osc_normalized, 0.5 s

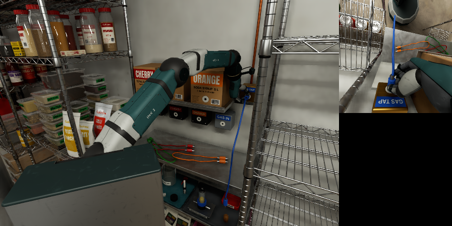R 378 -684 1222, 18 -86 -47, 9 49 -87, 13, tips 17 34 124, 26 66 126, 6 60 126. Base. Camera -400 -65 1513, 90 -24 -37, -28 -96 -4

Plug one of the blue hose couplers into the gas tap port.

[0.005, -0.002, 0.001, 0.000, 0.000, 0.000, 0.99, 0.004, 0.009, -0.007, 0.004, 0.014, 0.012, -0.001, -0.008, -0.008, 0.000, 0.000, 0.000]
